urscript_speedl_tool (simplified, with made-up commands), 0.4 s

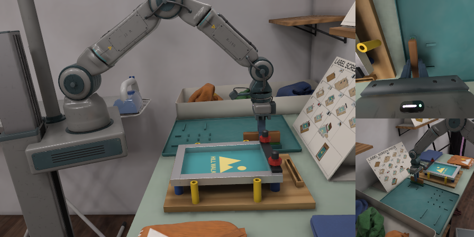R 242 401 942, 0 100 1, 14 -1 99, 17. Base. Camera 1256, -3 32 95, 99 10 0

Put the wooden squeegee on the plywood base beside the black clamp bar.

speedl(in_tool([-0.002, -0.011, -0.096, 0.00, 0.00, 0.08]), a=5)
rq_move(255)
set_base([0.000, 0.000, 0.000])
